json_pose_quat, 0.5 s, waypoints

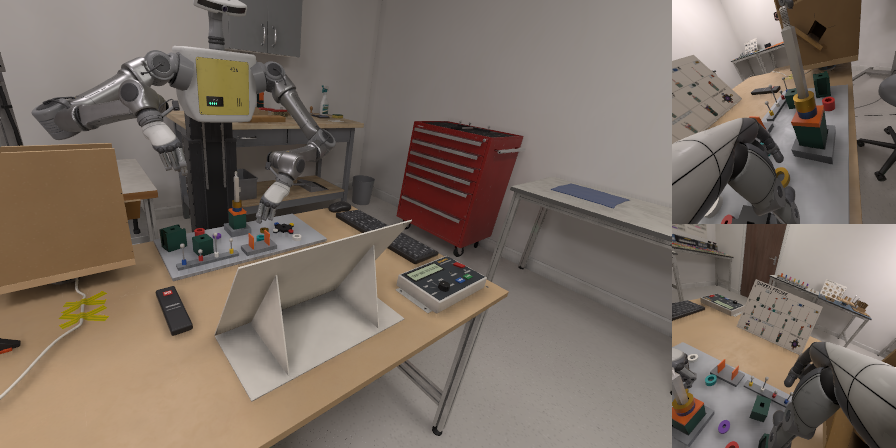R 586 -303 253, 0 26 -97, 100 0 0, 22, tips 15 24 122, 17 77 124, 7 47 80, -11 43 71. L 582 -45 50, -20 -18 -96, -66 75 0, 22, tips 15 -24 122, 17 -77 123, 7 -47 80, -11 -43 71. Base. Camera 1585 -525 557, -70 58 -42, 60 80 10
{"right": {"position": [0.586, -0.303, 0.253], "rotation": [0.093, -0.700, -0.702, -0.092], "gripper": 0.022, "thumb": [0.015, 0.024, 0.122], "index": [0.017, 0.077, 0.124], "middle": [0.007, 0.047, 0.080], "ring": [-0.011, 0.043, 0.071]}, "left": {"position": [0.582, -0.045, 0.050], "rotation": [0.125, 0.350, -0.927, 0.047], "gripper": 0.022, "thumb": [0.015, -0.024, 0.122], "index": [0.017, -0.077, 0.123], "middle": [0.007, -0.047, 0.080], "ring": [-0.011, -0.043, 0.071]}, "base": [0.000, 0.000, 0.000]}

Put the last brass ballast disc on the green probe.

{"right": {"thumb": [0.015, 0.023, 0.122]}, "left": {"position": [0.617, -0.037, 0.072], "rotation": [0.156, 0.563, -0.804, 0.109], "thumb": [0.015, -0.023, 0.123], "index": [0.017, -0.078, 0.123], "middle": [0.007, -0.048, 0.079], "ring": [-0.011, -0.044, 0.071]}}
